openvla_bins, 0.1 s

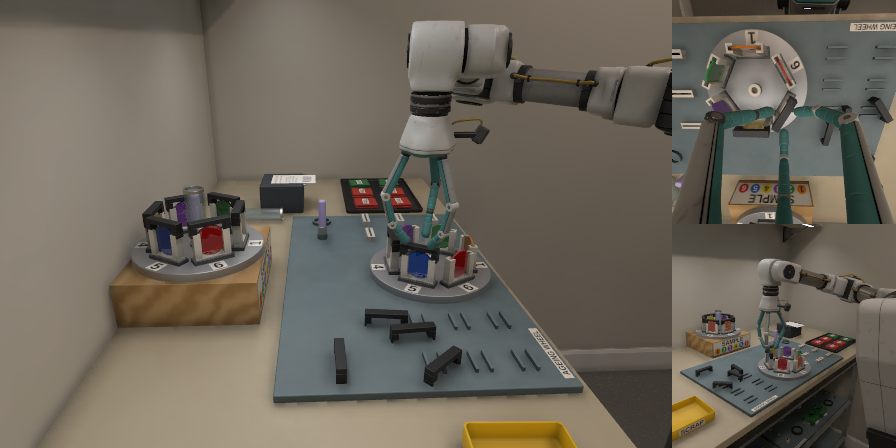R 142 22 764, 1 92 39, -46 35 -81, 36, tips 0 -24 199, 21 13 200, -21 12 199. Base. Camera 414, 0 -93 -37

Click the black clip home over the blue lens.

129 127 130 127 128 128 52 128 128 128 128 128 128 128 128 128 128 128 128
